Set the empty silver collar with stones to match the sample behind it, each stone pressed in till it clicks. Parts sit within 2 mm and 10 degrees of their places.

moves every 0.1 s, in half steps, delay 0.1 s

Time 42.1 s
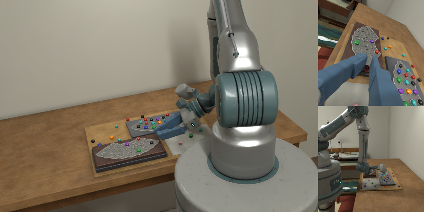C528 R478672523414550497489487599011e532545523

R426512491498508501500
R461520495
R491520498
hold
hold
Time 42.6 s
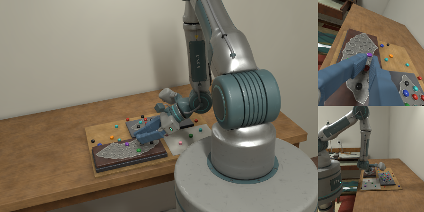C528 R466674521413550500493489599011e522548523

R498502501
hold
R498504501
R496508501
R496510501
R496512501
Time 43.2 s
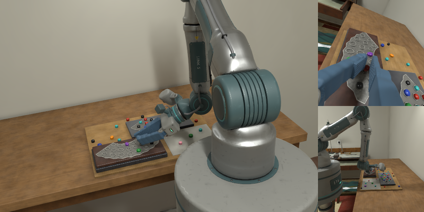C528 R466674521413550500493488599011e522549523

R498512501
R498512501
R500510500
hold
R498504501
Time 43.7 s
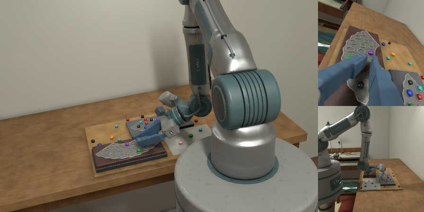C528 R466677521413549500493488599011e522551525

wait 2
R498504501498500499510
R498504501498500499504
R498504501500500500500
hold
R498500501
